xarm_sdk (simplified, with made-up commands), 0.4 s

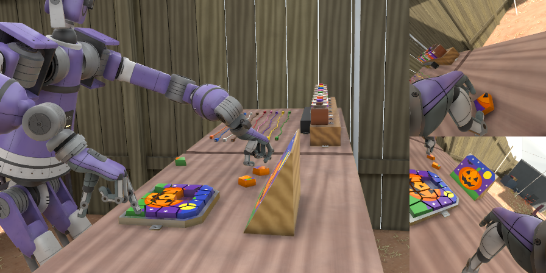R 383 -402 938, 0 0 -100, 95 31 0, 70, tips 15 -12 123, 15 102 125, 7 44 74, -10 40 66. L 601 206 867, 0 0 -100, -63 -78 0, 27, tips 16 -18 106, 16 -76 107, 6 -43 74, -10 -40 66. Base. Camera 801 -1162 1252, -26 94 -20, 97 26 -6
right.set_servo_cartesian([382.5, -402.1, 938.5, 179.9, 0.0, 108.1])
right.set_gripper_position(621)
right.move_thumb(15.0, -12.4, 123.0)
right.move_index(14.8, 102.0, 124.9)
right.move_middle(6.6, 43.7, 74.3)
right.move_ring(-10.0, 40.4, 65.9)
left.set_servo_cartesian([601.4, 205.8, 866.9, 179.9, -0.2, -39.1])
left.set_gripper_position(241)
left.move_thumb(15.8, -17.5, 106.3)
left.move_index(16.1, -76.3, 107.3)
left.move_middle(6.4, -43.2, 73.9)
left.move_ring(-10.1, -40.0, 65.8)
base.move(0.0, 0.0, 0.0)

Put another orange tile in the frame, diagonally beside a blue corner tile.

right.set_gripper_position(624)
right.move_thumb(15.1, -12.0, 123.0)
right.move_index(14.8, 105.1, 123.8)
right.move_middle(6.6, 43.7, 74.4)
right.move_ring(-10.0, 40.4, 66.0)
left.set_servo_cartesian([605.4, 204.0, 861.6, 180.2, 0.3, -38.6])
left.move_thumb(15.8, -17.4, 106.2)
left.move_index(15.8, -76.3, 107.2)
left.move_middle(6.4, -43.7, 73.7)
left.move_ring(-10.1, -40.0, 65.9)
